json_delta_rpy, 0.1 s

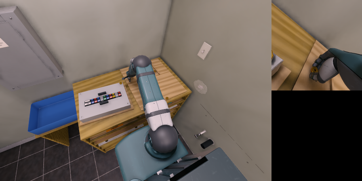R 726 -110 25, 0 -1 -100, 99 -17 0, 19, tips 15 28 124, 22 61 126, 4 62 125. Base. Head -24 54. Camera 7 143 870, 54 -24 -81, -41 -91 0

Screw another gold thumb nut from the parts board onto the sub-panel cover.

{"arm": {"grip": 0.04, "middle": {"middle_x": 0.0, "middle_y": -1.0, "middle_z": 0.3}}}
